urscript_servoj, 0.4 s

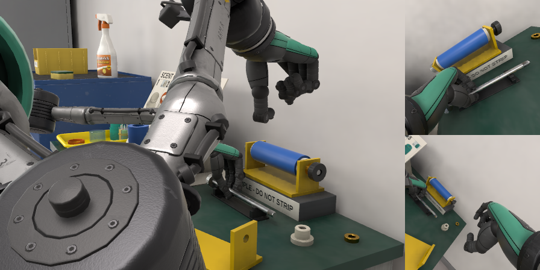R joints 24 73 16 134 66 -74 32, 499 -290 249, 30 4 -95, 94 13 30, 23, tips 16 21 107, 16 73 108, 6 43 74, -10 40 66, -22 39 59. L joints 80 24 -75 86 35 -58 60, 651 -25 25, 11 -19 -98, -97 18 -14, 2, tips 15 -37 125, 21 -54 126, 4 -54 125, -13 -52 122, -28 -63 109. Torso joints 149. Base. Camera 39 -686 342, 61 77 -20, 78 -62 0
servoj([0.4242, 1.2819, 0.2845, 2.3383, 1.1454, -1.2929, 0.5651]) # right
rq_move(194) # right
set_thumb([0.016, 0.021, 0.107]) # right
set_index([0.016, 0.073, 0.108]) # right
set_middle([0.006, 0.043, 0.074]) # right
set_ring([-0.010, 0.040, 0.066]) # right
set_little([-0.022, 0.039, 0.059]) # right
servoj([1.3923, 0.4112, -1.3098, 1.5008, 0.6193, -1.0046, 1.0390]) # left
rq_move(250) # left
set_thumb([0.015, -0.037, 0.125]) # left
set_index([0.021, -0.054, 0.126]) # left
set_middle([0.004, -0.054, 0.125]) # left
set_ring([-0.013, -0.052, 0.122]) # left
set_little([-0.028, -0.063, 0.109]) # left
set_torso([0.149])
set_base([0.000, 0.000, 0.0000])

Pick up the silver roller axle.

servoj([0.4225, 1.2803, 0.2868, 2.3392, 1.1449, -1.2941, 0.5643]) # right
rq_move(195) # right
set_thumb([0.016, 0.020, 0.107]) # right
set_index([0.017, 0.073, 0.108]) # right
set_middle([0.006, 0.044, 0.074]) # right
set_little([-0.021, 0.039, 0.059]) # right
servoj([1.4073, 0.4141, -1.2961, 1.5152, 0.6357, -1.0295, 1.0333]) # left
rq_move(255) # left
set_thumb([0.016, -0.050, 0.120]) # left
set_index([0.020, -0.046, 0.123]) # left
set_middle([0.004, -0.052, 0.124]) # left
set_ring([-0.012, -0.048, 0.121]) # left
set_little([-0.028, -0.061, 0.109]) # left
